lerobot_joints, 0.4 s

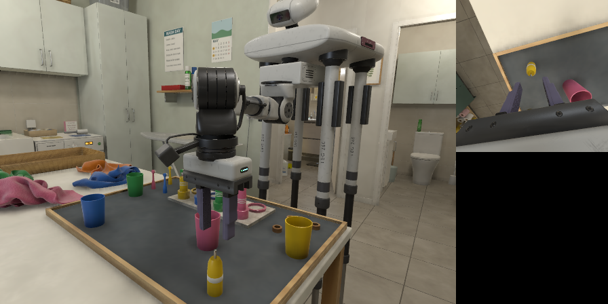R joints -5 95 -92 50 -84 91 -133, 825 346 132, -1 1 -100, 15 -99 -1, 43. Torso joints 686. Base. Camera 1090 669 333, -65 -74 -17, -75 66 2
{"j1.pos": -5.4, "j2.pos": 94.7, "j3.pos": -92.4, "j4.pos": 49.8, "j5.pos": -83.9, "j6.pos": 91.3, "j7.pos": -133.3, "grip.pos": 39, "t1.pos": 686.1, "forward.pos": 0.0, "left.pos": 0.0, "turn_left.pos": 0.0}

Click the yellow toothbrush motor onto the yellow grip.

{"j1.pos": -6.1, "j2.pos": 93.4, "j3.pos": -93.2, "j4.pos": 48.6, "j5.pos": -84.9, "j6.pos": 89.7, "j7.pos": -133.9, "grip.pos": 39, "t1.pos": 686.1, "forward.pos": 0.0, "left.pos": 0.0, "turn_left.pos": 0.0}
